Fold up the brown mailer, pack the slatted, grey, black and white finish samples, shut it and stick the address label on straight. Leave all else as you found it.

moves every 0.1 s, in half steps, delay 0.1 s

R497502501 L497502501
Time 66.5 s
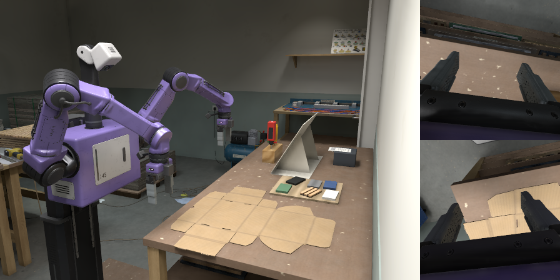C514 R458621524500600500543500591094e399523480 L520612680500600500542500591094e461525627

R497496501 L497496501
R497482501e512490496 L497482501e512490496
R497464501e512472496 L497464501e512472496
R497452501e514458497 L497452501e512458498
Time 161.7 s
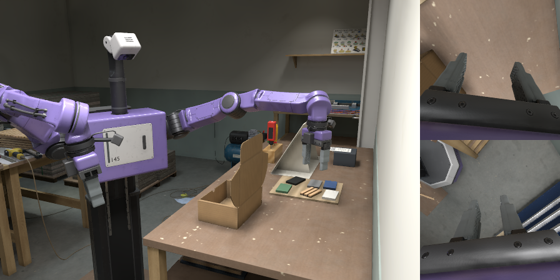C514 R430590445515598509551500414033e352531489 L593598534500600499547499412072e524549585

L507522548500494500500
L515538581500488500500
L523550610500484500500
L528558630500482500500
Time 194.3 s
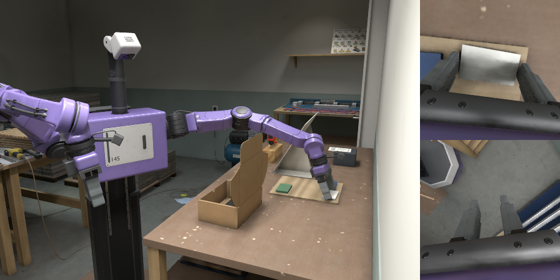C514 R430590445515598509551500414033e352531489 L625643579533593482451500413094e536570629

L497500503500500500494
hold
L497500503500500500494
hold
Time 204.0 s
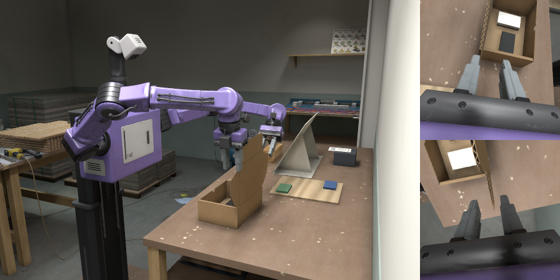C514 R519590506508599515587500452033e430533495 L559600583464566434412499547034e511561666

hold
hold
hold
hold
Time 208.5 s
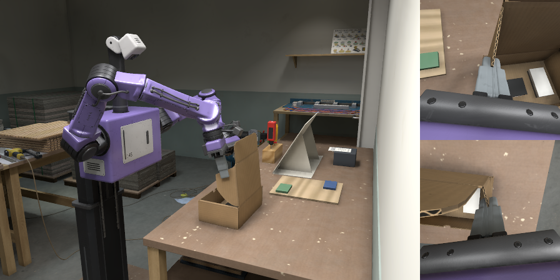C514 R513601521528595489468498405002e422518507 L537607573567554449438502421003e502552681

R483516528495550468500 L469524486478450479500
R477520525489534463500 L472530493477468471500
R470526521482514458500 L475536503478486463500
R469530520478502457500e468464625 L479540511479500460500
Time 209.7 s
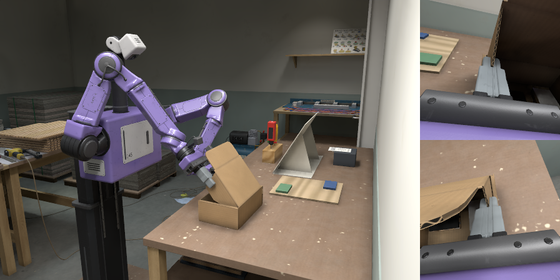C514 R504611527565567464452500412002e415509548 L529619575588503452452500412002e511553646

hold
hold
R502498501500500500524
hold
hold
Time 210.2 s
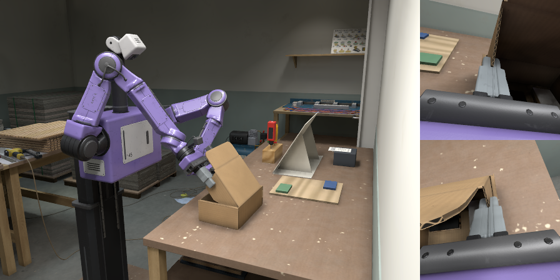C514 R504611527565567464452500412026e415509548 L529619575588503452452500412002e511553646

hold
R492494503500498500500e492494488
R473472515499496502500e467480448
R454448529493488506540e442472397
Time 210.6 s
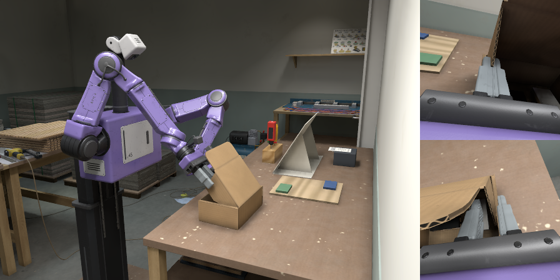C514 R503610528566567465453499412026e413508545 L529619575588503452452500412002e511553645

R444426543480470518540e424476360
R443416553467452528540e423490353
R454414557457434539518e438506364
R466416560447422546500e466524373
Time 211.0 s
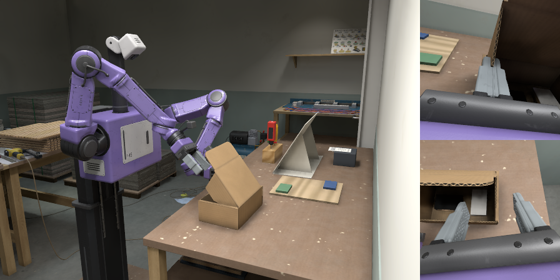C514 R493596537564570469477480405080e400505522 L529619575588503452452500412002e511553646

R492418557443412551500e511538384
R520422553442406554500e552548407
R553428547440404558500e579538458
R582434543442404559500
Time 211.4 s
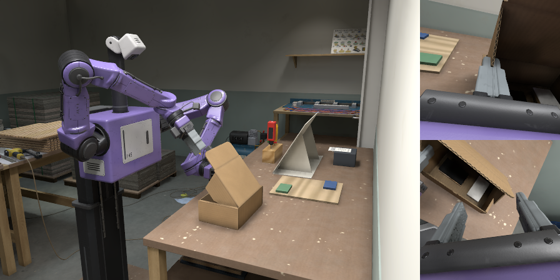C514 R495582546555580476537451421080e406512506 L529619575588503452452500412002e511553646

R608454543453418553500
R629480543471440540500
R630506536485464526500
R616518529496482516500
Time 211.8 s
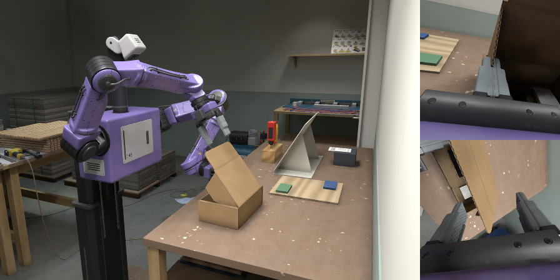C514 R515577553541589478576453454080e425517516 L529619575588503452452500412002e511553645

R577524522501494509500
R533524515502498505500
R497526514505500504500
R479532511506500507500
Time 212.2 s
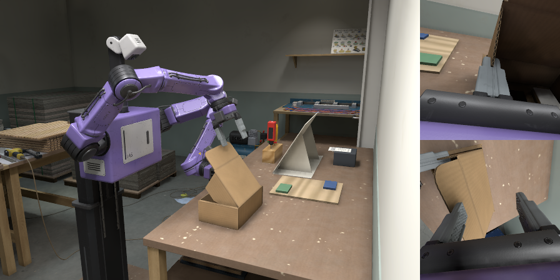C514 R524581557536591479580458456080e434522521 L529619575588503452452500412002e511553645

R476540512508500512500
R479552511510500519500
R484560507511500521500
R490568503512500524500
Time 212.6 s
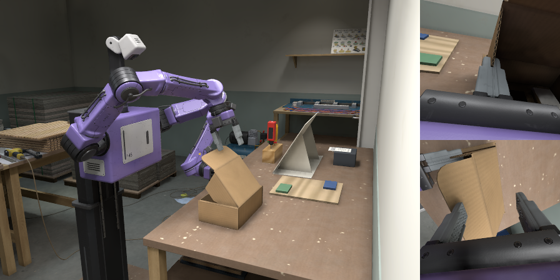C514 R520588559528595485583469454080e436524519 L529619575588502452452500412002e511553645

R498572499512500524500
R503574497513500527500 L500502500500500500500
R509572493515500527500 L500506500499500497500
R514566491514500529500 L500506500498500495500
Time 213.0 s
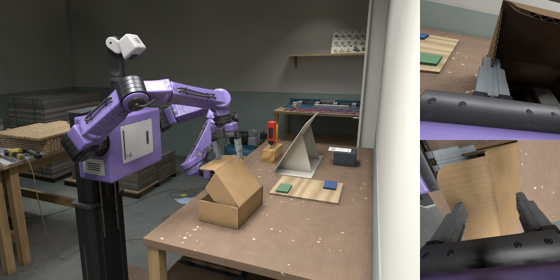C514 R519600559512599494587487452080e443532518 L529619575588502452452500412002e511553645

R520560488516500530500 L500506500497500497500
R522556487515500532500 L498506499497500497500
R524550488516500530500 L497506501497500497500
R522542487515500527500 L497508501495500496500
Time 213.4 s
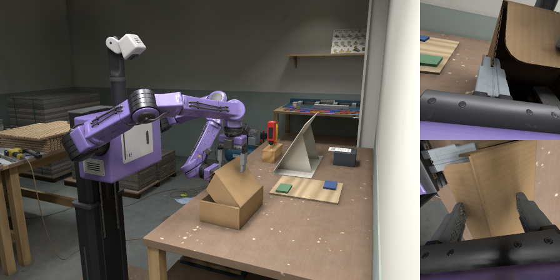C514 R522609557492600504587509452080e451544521 L529620575588498453453501412002e512554642

R520532488513500522500
R517522490510500519500
R511512494506500511500
R508508497
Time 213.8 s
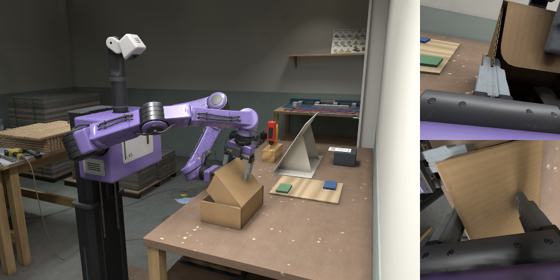C514 R525613556479597511585524453080e456553527 L529621575588496453453501412002e512555640

R503506497501502503500
R503506497
hold
hold
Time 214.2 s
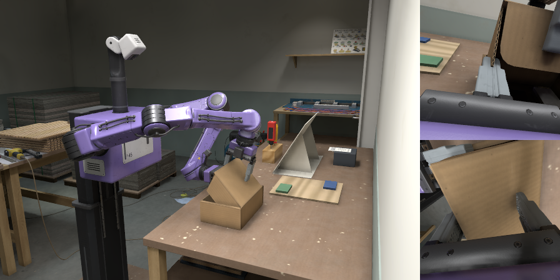C514 R525613556478597512585525453080e456554527 L529621575588496453453501412002e512555640

L498502499499502502516
hold
hold
L494500504
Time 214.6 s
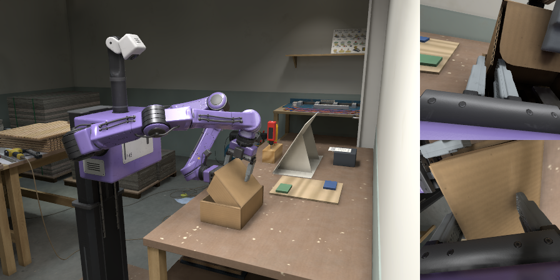C514 R525613556478597512585525453080e456554527 L528621575588497452452500412018e512555640

L483500510
L467502519
R501504498498500499497 L454502525
L460502536
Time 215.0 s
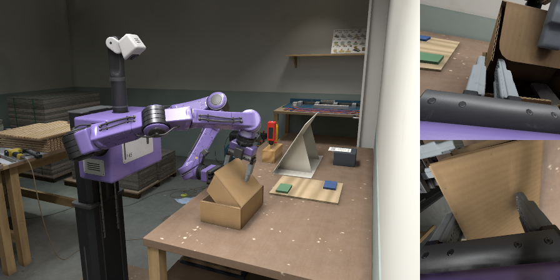C514 R525613556479597512585525453079e456554527 L523621578588497452452500412018e511555638

R500506500499500497500 L480502550
R497512501495502491500 L510502566
R495518502491500484500 L534500582500500500512
R490526503486500475500e477456461 L559492579513502494500e485448570
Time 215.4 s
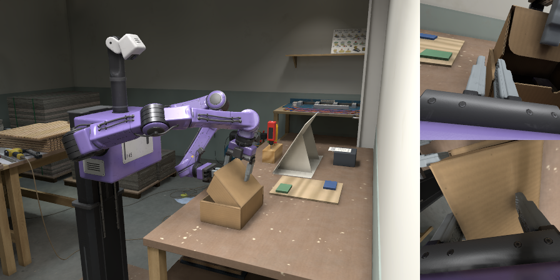C514 R525614556483598510586519453078e455551525 L523621588588497452452500412031e511552642

R490530503484500470500 L573478565534508490500e463414565
R488532504485500468500 L583468550553510485500e444390549
R488532502485500468500 L586462543563512482500e431384533
R488532504489498474500 L584464542567512477500e427396510
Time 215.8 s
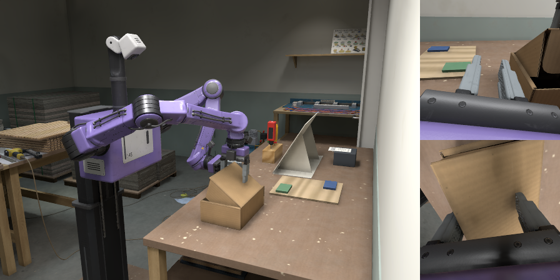C514 R523619557502600500588498452078e450544518 L536616598585502447448526419030e503536651

R487530506491496484510 L581464541572514470500e430412485
R484528509495494496500 L573466538575516463500e443434465
R482524508500496506516 L564470529575516457500
R486520507504498510500 L553474523575518452500
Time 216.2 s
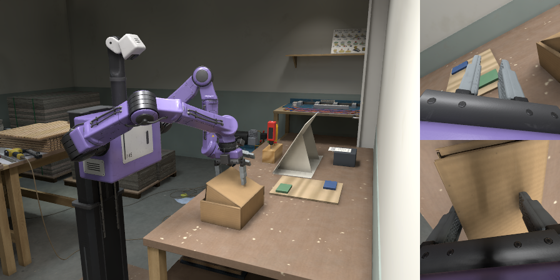C514 R521622558510599496588489454094e449541517 L548611604581509442450563440030e494525649

R490516504506498513500 L544480520572518449500
R492510503504498510500 L536482517571520446500
R495504502 L531484514569522446500
R492484503501500503500 L530484512567522445500
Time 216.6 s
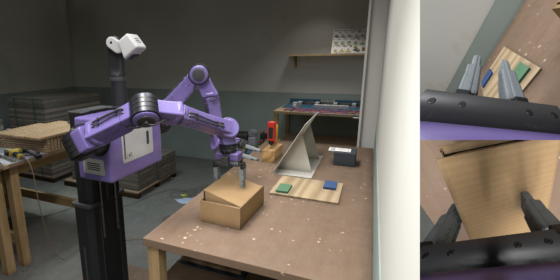C514 R520624559504600498589495455094e450543517 L556607608576510436475596485030e490521639

R487456506499500497500 L528486511567522445500e498506456
R465440518497500492500 L525488512567522445500e499508459
R430444535494500487500 L523488511567522445500e498508462
R415476542494500489500 L523486511565522444500e499510470
